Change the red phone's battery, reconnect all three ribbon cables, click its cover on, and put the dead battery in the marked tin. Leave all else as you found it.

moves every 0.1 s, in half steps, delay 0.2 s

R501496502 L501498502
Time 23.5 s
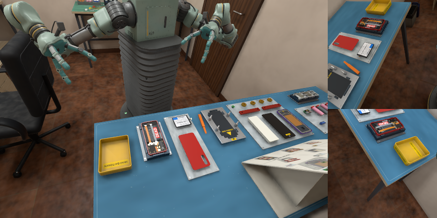C545 R424579379572560465446516418142t500418647i571541647m429541647e367594447 L550571431452555432414484548142t500582647i571459647m429459647e618582510

hold
R503496503
R508498503501500497500
R516498502501498493500
R522496500504498490500
R530496499506496487500e506504489
R536494499507496486500
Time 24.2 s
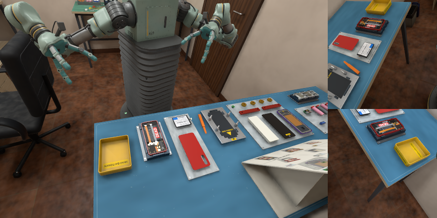C545 R426579379573559466446518417142t500418647i571541647m429541647e368595446 L550571431452555432414484548142t500582647i571459647m429459647e618582510

R543494500509494484500
R548490502511494478500e512510480 L500498504
R555488502514492475500e513512480
R561486502517492472500e515512477
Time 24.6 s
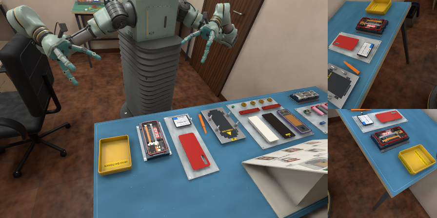C545 R432579379579554470451526417142t500418647i571541647m429541647e369596444 L550571431452555432414484548142t500582647i571459647m429459647e618582510

R567484501519492471500e517512474
R571480504522492468500e520514470
R576476506523490467500e523514467
R578472507527488465500e525514464
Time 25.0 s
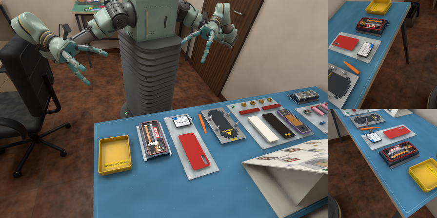C545 R443577379588543479460542418142t500418647i571541647m429541647e372598440 L550571431452555432414484548142t500582647i571459647m429459647e618582510

R581468509533488463500e528512463
R582462510536486462500e529512460
R584458510541486462500e531512460
R584454512545486461500e532510457
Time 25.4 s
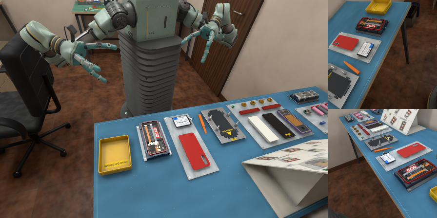C545 R456572380596527491475562425142t500418647i571541647m429541647e376600434 L550571431452555432414484548142t500582647i571459647m429459647e618581510

R584452510551484460500e532508457
R582450510556484463500e534508456
R579446509561482463500e535504454
R578446506566480465500e537502453
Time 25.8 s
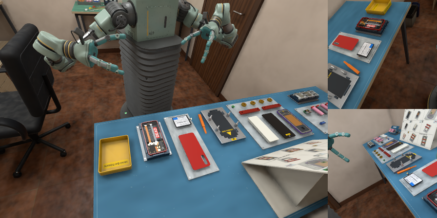C545 R470564382600506504497583444142t500418647i571541647m429541647e381601427 L550571431452555432414484548142t500582647i571459647m429459647e618582510

R577446504569480468500e539500452
R577448497575478472500e541496451
R575450494578478475500e541494451
R575452489586476479500e541490451
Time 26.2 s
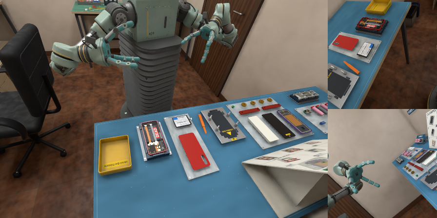C545 R483555382598483513520596480142t500418647i571541647m429541647e387601419 L550571431452555432414484548142t500582647i571459647m429459647e618582510

R575456483598474480500e539488452
R568456477612472483500e534484456
R556460469621472486500e525482464
R541466467628472486500e516486476
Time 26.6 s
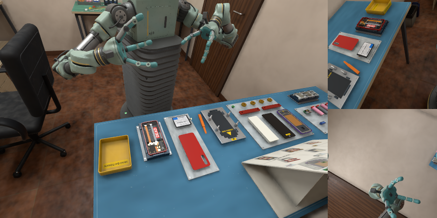C545 R496546380592463513531589533142t500418647i571541647m429541647e393599411 L550571431452555432414484548142t500582647i571459647m429459647e618582510

R526474464632472486500e507486484
R516484464634472485500
R510494461633472488500
R513508462633474488500
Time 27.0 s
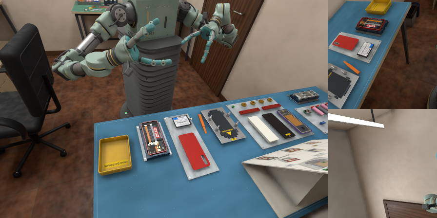C545 R503541373588452496526540588142t500418647i571541647m429541647e395597408 L550571431452555432414484548142t500582647i571459647m429459647e618582510

R521522466629476489500
R531536470624478493500
R548550474617482501500
R563560479608484511500
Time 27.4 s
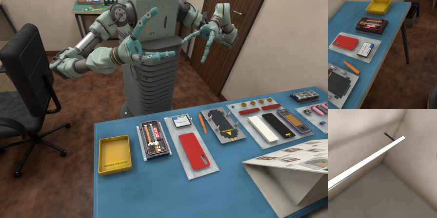C545 R505543366587458474512465593142t500418647i571541647m429541647e395595406 L550571431452555432414484548142t500582647i571459647m429459647e618582510

R575566487592488519500e542468453
R576566496573492527500e549462450
R572564503556494533500
R564562509547496537500
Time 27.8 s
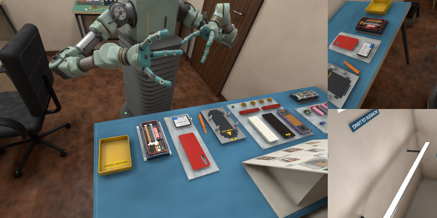C545 R516554361591483463508419557142t500418647i571541647m429541647e401590400 L550571431452555432414484548142t500582647i571459647m429459647e618581510

R555560513540496540500e546448454
R543560517536498542500e543446457
R533558519532498543500e538440461
R522556522529500545500e533440465
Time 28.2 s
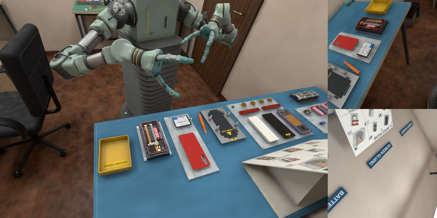C545 R527566362593512464525409533142t500418647i571541647m429541647e408582392 L550571431452555432414484548142t500582647i571459647m429459647e618582510

R512552519526502543500e535438469
R501550519522502545500e530442473
R491546516520504544500e532440477
R480542514516504545500e529438480
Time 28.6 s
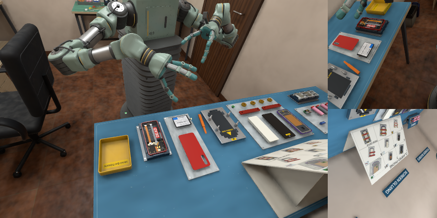C545 R531577365586540469547414518142t500418647i571541647m429541647e413572387 L550571431452555432414484548142t500582647i571459647m429459647e618582510

R472536511513506544500e526438483
R467530509513508542500e518442486
R462524507510508541500e517442489
R459520506509508539500e518446491
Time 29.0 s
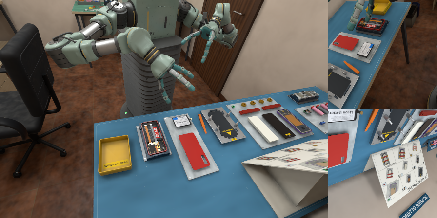C545 R527585367572564471568427509142t500418647i571541647m429541647e417562384 L550571431452555432414484548142t500582647i571459647m429459647e618581510

R456516503506508536500e514448492
R455510501505508535500e513452495 Le499502498
R454506499504508533500e512452497
R454502499504508531500e510458498
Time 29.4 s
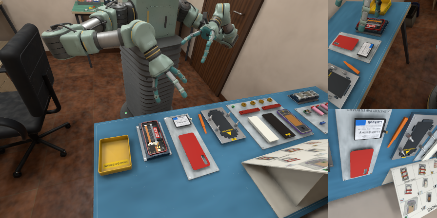C545 R520589368555579472583444502142t500418647i571541647m429541647e418553383 L550571431452555432414484548142t500582647i571459647m429459647e618581510

R457500500502508527500e506462500
R459498499501508523500e509464501
R461496498502508521500e507468501
R465494499501506519500e507470501
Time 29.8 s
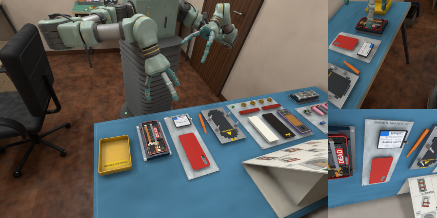C545 R512590367539588471591458497142t500418647i571541647m429541647e419546383 L550571431452555432414484548142t500582647i571459647m429459647e618582510

R470494499500506517500
R474494500500504515500
R478496500500504511500
R483494500501504508500
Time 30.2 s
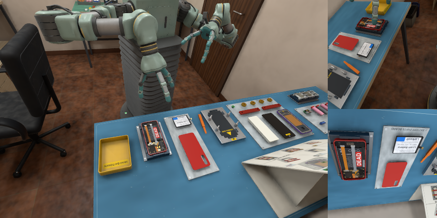C545 R506590367529591471594467494142t500418647i571541647m429541647e419542384 L550571431452555432414484548142t500582647i571459647m429459647e618582510

R487496501
hold
hold
hold
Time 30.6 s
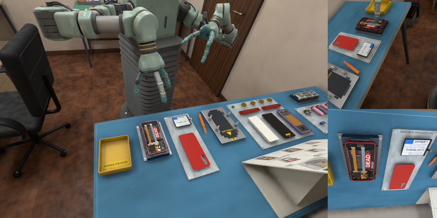C545 R503590366523593471596473491142t500418647i571541647m429541647e419541384 L550571431452555432414484548142t500582647i571459647m429459647e618582510

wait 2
R500496504
R500494504
hold
R500494504
hold
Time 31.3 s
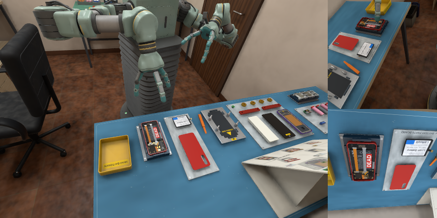C545 R503590367523593471596473491142t500418647i571541647m429541647e419540384 L550571431452555432414484548142t500582647i571459647m429459647e618582510

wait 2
B501499499
B506495493
B516488483
B527479471
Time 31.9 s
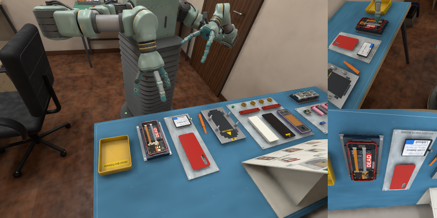C545 R502589367523593471596473491142t500418647i571541647m429541647e418540383 L550571431452555432414484548142t500582647i571459647m429459647e618582508

B536471461
B543465453
R494500496500500500500 B548461447
R495496504 B551458444
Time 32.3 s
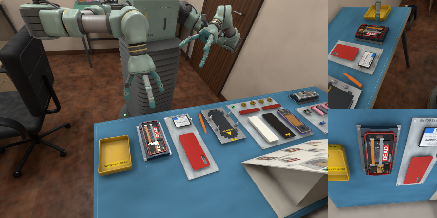C545 R492589354521593469595473484142t500418647i571541647m429541647e409540377 L544571415447554435417483554142t500582647i571459647m429459647e616582488

B550458444
B547461447
B542465453
B535471461
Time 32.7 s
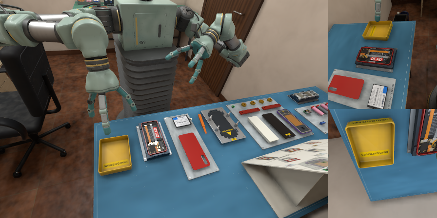C545 R461590325515593466591474468142t500418647i571541647m429541647e381540362 L523571375436555446428483567142t500582647i571459647m429459647e606582431

B526479471
B515488482
hold
hold
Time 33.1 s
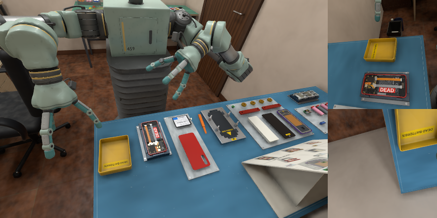C545 R439590311512593465587473459142t500418647i571541647m429541647e367540357 L506571355431555453435484574142t500582647i571459647m429459647e598581406

hold
hold
hold
hold
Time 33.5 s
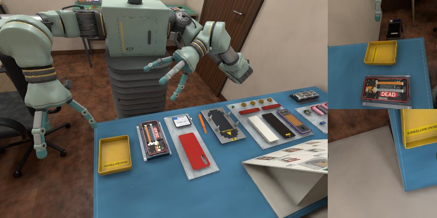C545 R440589312511593464587473459142t500418647i571541647m429541647e367540357 L507571356431555453436484575142t500582647i571459647m429459647e597581406

hold
hold
hold
hold
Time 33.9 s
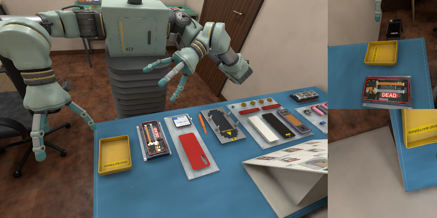C545 R439590311511593464587473458142t500418647i571541647m429541647e367540357 L506571354431555453436483575142t500582647i571459647m429459647e597582405

hold
hold
hold
hold
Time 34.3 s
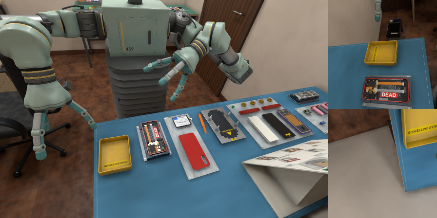C545 R439589311511593464587473458142t500418647i571541647m429541647e367540357 L506571355431555453436484575142t500582647i571459647m429459647e597582405

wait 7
R503498503t500507500i494497500m506497500 L504500505502498499500t500493500i494503500m506503500
R505498502t500512500i490494500m510494500 L509502505504496499500t500488500i489506500m511506500
R508500503t500511500i490494500m510494500 L518506508507492495500t500489500i490506500m510506500
R508500503t500509499i491495499m509495499 L525510509510488494500t500491500i491506500m509506500
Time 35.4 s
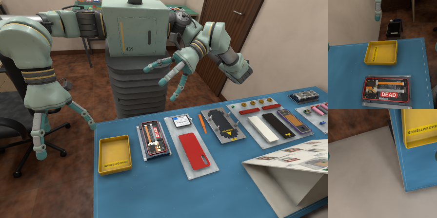C545 R440590311511593464587473458135t500425647i565538647m435538647e367540357 L507571355432555453435483574135t500576647i565462647m435462647e598581406

R508500503t500506500i491495500m509495500 L532514511516486491500t500494500i490506500m509506500
R508500503t500505500i490495500m510494500 L537518511518484491500t500495500i490506500m510506500
R508500503t500505500i490494500m510494500 L540520514519482488500t500495500i490505500m510505500
R508500503t500507500i490494500m510494500 L545522515521480487500t500493500i490505500m510505500
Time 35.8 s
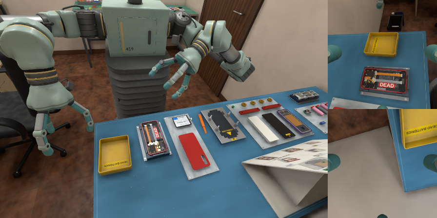C545 R441590311511593464587473458111t500434647i554531647m446531647e368540356 L512574356437562452429481568109t500565647i553470647m446469647e600578408

R508500503t500508500i490494500m510494500 L547524516523478487500t500492500i490506500m510505500
R509502505t500508500i490494499m510494499 L547524516523478487500t500492500i490506500m510506500
R510502504t500508500i490494495m510494495 L546524514523478487500t500492500i490506500m510506500
R510502504t500508500i490494491m510494491 L546524514523478487500t500491500i490506500m510506500
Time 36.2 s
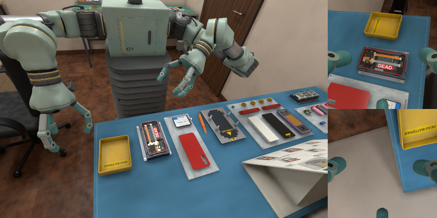C545 R442591312511593464587473458086t500443647i542524647m458524647e369540355 L520578358448572454420478556086t500557647i542476647m458475647e603574411

R510500503t500509500i488493487m512493487 L546524514523478487500t500491500i489506500m511506500
R510502503t500511496i490494490m510494490 L546524514523478487500t500490500i489506500m511506500
R510502503t500512492i491495494m509495494 L546524514521476487500t500488500i489506500m511507500
R510502504t500512489i497498498m503499498 L546524514518476486500t500488500i495503500m505503500
